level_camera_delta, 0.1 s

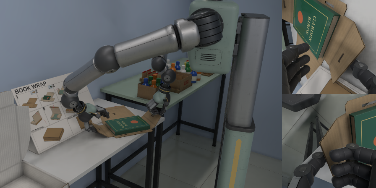R 113 653 1500, -19 98 8, -95 -16 -28, 0, tips 0 -2 146, 23 11 108, 0 12 108, -23 11 108. L -178 644 1368, 48 69 54, -45 72 -52, 69, tips 0 45 145, 23 -43 147, 0 -43 147, -23 -43 147. Base. Camera 704, 1 34 94, 100 -4 0

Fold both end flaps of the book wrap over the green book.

R496496498500500500500t500503498i500500501m500501501r500500500 L500500500500500500501i500499500m500500500r500500500 B500500500
